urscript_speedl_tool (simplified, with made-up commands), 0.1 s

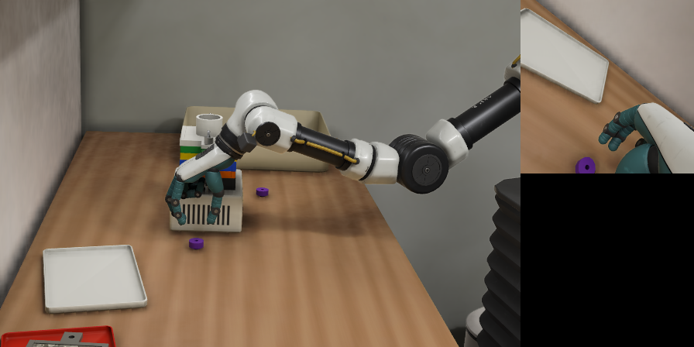R -91 559 1501, 0 100 0, -100 1 -3, 37, tips 15 20 125, 24 73 126, 6 73 125, -10 41 66, -22 39 60. Base. Camera 623, 1 30 95, 100 -5 0

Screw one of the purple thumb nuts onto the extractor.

speedl(in_tool([-0.001, -0.001, 0.010, 0.00, 0.00, 0.00]), a=5)
rq_move(155)
set_thumb([0.000, 0.000, 0.000])
set_index([0.000, 0.000, 0.000])
set_middle([0.000, 0.000, 0.000])
set_ring([0.000, 0.000, 0.000])
set_little([0.000, 0.000, 0.000])
set_base([0.000, 0.000, 0.00])
